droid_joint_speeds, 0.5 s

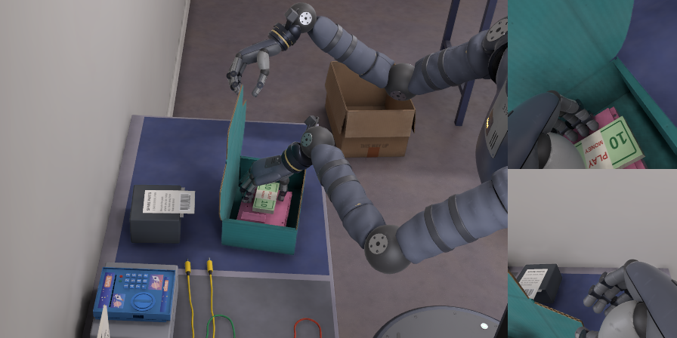R joints 38 27 -5 86 61 -76 26, 648 -230 225, 3 70 -71, 100 -4 0, 25, tips 15 27 124, 21 66 125, 4 66 125, -12 67 122, -27 69 109. L joints 47 3 -64 80 11 -77 63, 579 -74 42, 2 -7 -100, -100 3 -2, 56, tips 13 -7 125, 21 -78 126, 4 -78 125, -13 -79 122, -27 -88 109. Torso joints 659. Base. Camera 519 1294 1249, 5 -77 -64, -99 -11 5

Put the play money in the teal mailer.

[0.00, 0.00, 0.00, 0.00, 0.00, 0.00, 0.00, 0.75, 0.000, 0.000, 0.000, 0.000, 0.000, 0.000, 0.000, 0.000, 0.000, 0.000, 0.000, 0.000, 0.000, 0.000, 0.000, 0.00, 0.00, 0.00, 0.00, 0.00, 0.00, 0.00, 0.37, 0.002, -0.016, 0.001, 0.000, 0.003, 0.000, 0.000, 0.003, 0.000, 0.000, -0.003, 0.000, 0.000, 0.003, 0.001, 0.000, 0.000, 0.000, 0.000]
